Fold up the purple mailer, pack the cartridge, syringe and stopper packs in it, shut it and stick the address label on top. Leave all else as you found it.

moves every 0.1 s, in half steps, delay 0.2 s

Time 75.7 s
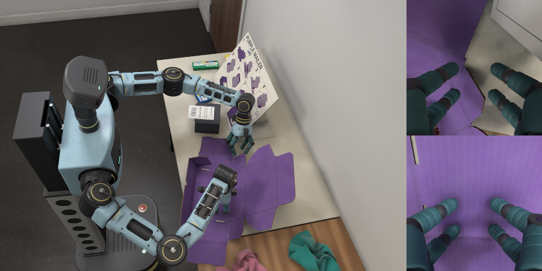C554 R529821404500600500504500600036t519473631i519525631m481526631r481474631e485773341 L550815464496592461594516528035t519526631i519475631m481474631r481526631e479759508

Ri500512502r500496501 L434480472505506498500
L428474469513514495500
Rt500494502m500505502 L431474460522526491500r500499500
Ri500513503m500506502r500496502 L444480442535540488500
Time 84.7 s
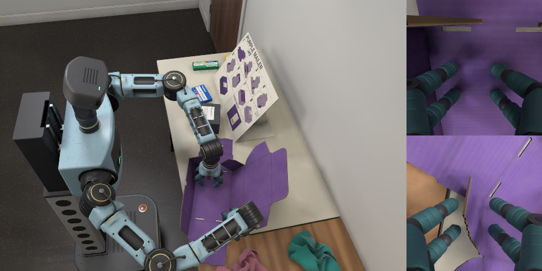C554 R539811379486596524452472583034t519474631i519525631m481525631r481475631e479768330 L518821430500600500600500490036t518526631i519474631m481474631r481528631e481753496

hold
R499502502500498500500t500504500i500495500m500495500r500504500 Li500494502
R497502501500488500500 Lr500500501
R497504501498478499500t500505500i500495500m500495500r500504500
R496504498497470501500t500504500i500495500m500495500r500504500 Lt500503500r500499501
R496504498497470501500t500504500i500495500m500495500r500504500
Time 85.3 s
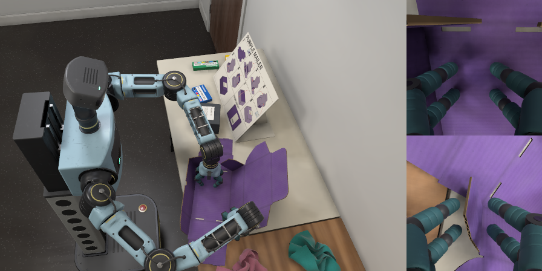C554 R539811379486596524451472582029t519477631i519522631m481523631r481477631e479768330 L518820430500600500600500490036t519525632i519474631m481474631r481528632e481753496

R497502501498478499500t500504500i500495500m500495500r500504500 Lm500488502
Rt500504500i500495500m500495500r500504500 Lt500501500i500495501r500498500
Rt500504500i500495500m500495500r500504500 Lm500489502
R500500500500498500500t500504500i500495500m500495500r500504500 Lr500498500
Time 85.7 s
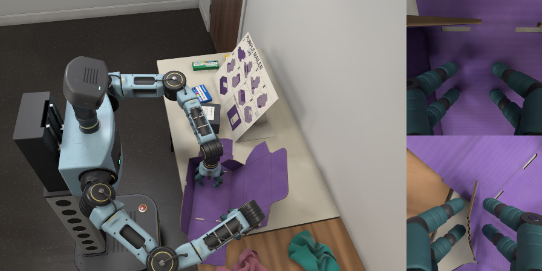C554 R538811378482596521439473574019t519482631i519517631m481517631r481482631e481768332 L518820430500600500600500490038t519527632i519473632m481473631r481527632e481753496

Rt500504500i500495500m500495500r500504500 Lt500499500i500496501
Rt500504500i500495500m500495500r500504500 Lm500490502r500497500
Rt500504500i500495500m500495500r500504500
Rt500504500i500495500m500495500r500499500 Lt500498500
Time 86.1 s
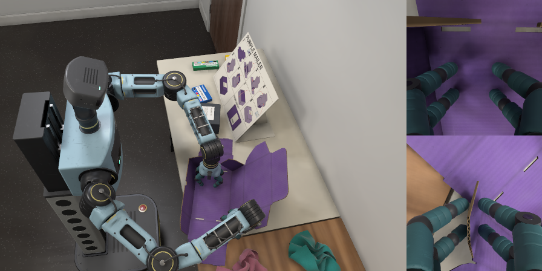C554 R538811378482596520437473573008t519487631i519511631m481512631r481486631e481768332 L518821430500600500600500490038t519527631i519473631m481473631r481527631e481753496

Rt500505500i500495500m500497500 Li500497501r500496500
Rt500502499i500496498m500496498r500504499 Lm500491502
Rt500506497i500490495m500489495r500511496
Rt500510495i500484491m500483491r500518493 Lt500497500r500495500
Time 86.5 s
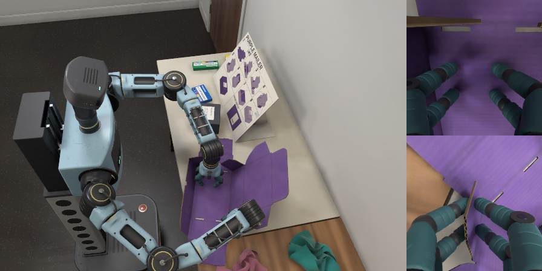C554 R538811378482596520437473573001t519490631i519507632m481508632r481487631e481768332 L518821430500600500600500490038t519527631i519473631m481473631r481527631e481753496

R500500500t500511494i500484491m500483491r500515493 Lt500497499i500498500m500492501
R500498500500502500500 Lt500496499i500498501r500495499
R496496505497514496500t500510495 Lm500493501
R492494507494528490500 Lt499500500i500499501r500494499
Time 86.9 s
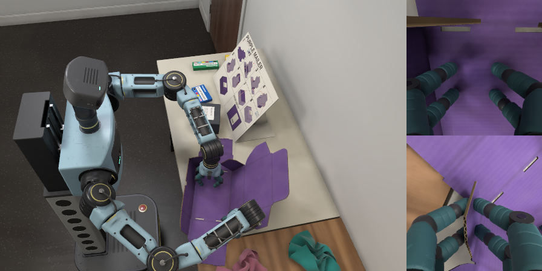C554 R538811378482596520437473573000t519491630i519505630m481506631r481492630e481768332 L518821430500600500600500490037t519526631i519473631m481473631r481527631e481753496

R487490514487548485500 Lt500501500
R483488521485562481500 Lt500502501m500493502
R482488527481572480500 Li500499501m500494502r500493500
R485490531480576477500i500487493e489490486
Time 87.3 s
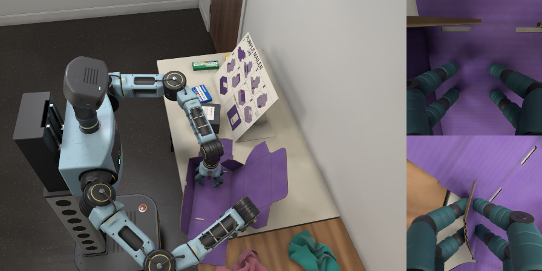C554 R537811380490598518449479583000t519491630i519505630m481507631r481492630e479768329 L518821430500600500600500490035t518524631i519473631m481473631r481527631e481753496

R488492534479576479500 Li500499501r500493500
R491496533481576480500 Lt500501500
R485502531486564478500
R481508524493548474500 Lm500494502r500493499
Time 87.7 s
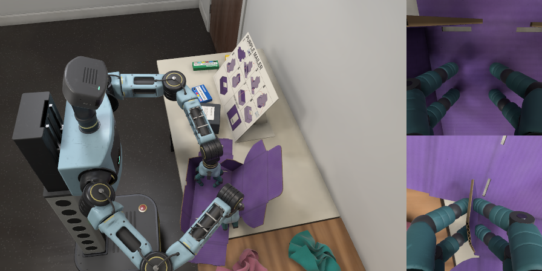C554 R534809384507600506486495599000t519491630i519505630m481507631r481492630e477767327 L518821430500600500600500490035t519525631i519474631m481474631r481526631e481753496

R476518517496528480500 Lt500501500
R473528509499514493500 Li500499501r500492499
R478538505501506507500
R481546502502502519500
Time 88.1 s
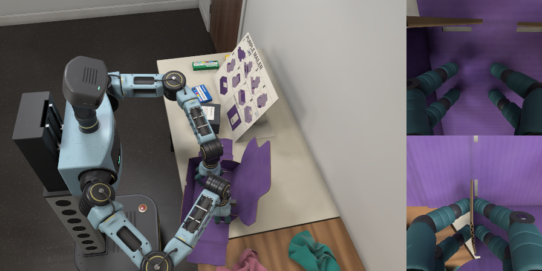C554 R531810387519598498511500599000t519491630i519505630m481506631r481493630e477768327 L518821430500600500600500490035t519526631i519474631m481474631r481525631e481753496

R487546500502500523500 Lt500500501r500498500
R494542499503500521500 Lr500503501
R498532499 Lm500492502r500506501
hold
